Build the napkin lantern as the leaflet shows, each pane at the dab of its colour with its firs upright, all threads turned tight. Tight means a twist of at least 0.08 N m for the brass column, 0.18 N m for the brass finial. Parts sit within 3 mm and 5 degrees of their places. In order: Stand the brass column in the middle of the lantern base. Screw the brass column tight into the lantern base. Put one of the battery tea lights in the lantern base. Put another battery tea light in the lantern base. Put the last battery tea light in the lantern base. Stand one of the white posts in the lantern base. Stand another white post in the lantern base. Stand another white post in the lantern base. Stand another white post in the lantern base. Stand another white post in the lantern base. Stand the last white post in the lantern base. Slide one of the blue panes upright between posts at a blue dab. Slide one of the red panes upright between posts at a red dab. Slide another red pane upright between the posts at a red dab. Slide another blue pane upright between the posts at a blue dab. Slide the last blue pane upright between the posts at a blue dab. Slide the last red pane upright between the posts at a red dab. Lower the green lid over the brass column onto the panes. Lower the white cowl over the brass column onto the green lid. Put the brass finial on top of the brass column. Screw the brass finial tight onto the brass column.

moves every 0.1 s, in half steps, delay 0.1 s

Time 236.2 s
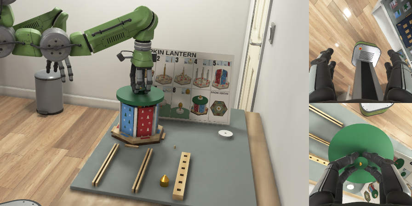C522 R490615570500600500467500594007t519490646i518513646m482515645r482486646e418573550 L396632653500600500565500424126t518574647i518426647m482426647r482574647e328589624

R498510498i502488495m502489496r502511496
R498508500i502488495m502489496r502512495
R498508500i502488495m502489496r502512495
R498508500i502488495m502489496r502512496
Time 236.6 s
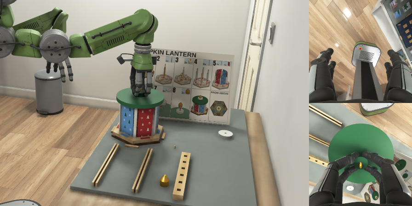C522 R490617570500600500467500594007t519490646i518513646m482515645r482486646e418574550 L396632653500600500565500424126t518574647i518426647m482426647r482574647e328589624

R498510498i502488495m502489496r502511496
R498508498i502488495m502489496r502511496
R498504500i502488495m502489496r502512495
Ri502488495m502489496r502512495
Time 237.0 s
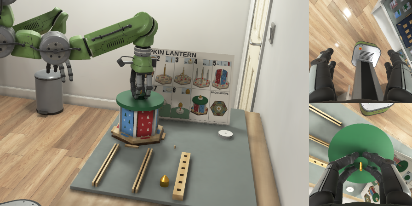C522 R490619570500600500467500594007t519490646i518513646m482515645r482486646e418575550 L396632653500600500565500424126t518574647i518426647m482426647r482574647e328589624

Ri502488495m502489496r502512495
Ri502488495m502489496r502511495
Rt500496500i500502500m500502500r500497500
Rt500497499
Rt500497499m500502499
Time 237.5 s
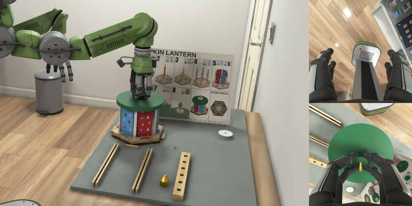C522 R490620570500600500467500594011t519487646i518514646m482516646r482484646e418575550 L396632653500600500565500424126t518574647i518426647m482426647r482574647e328589624

Rt500497499i500502499m500502499r500498499
Rt500496499i500502499m500502499r500498499
R498500498t500495500i500502500m500503500r500497500
Rt500493501i500504500m500504501r500496501
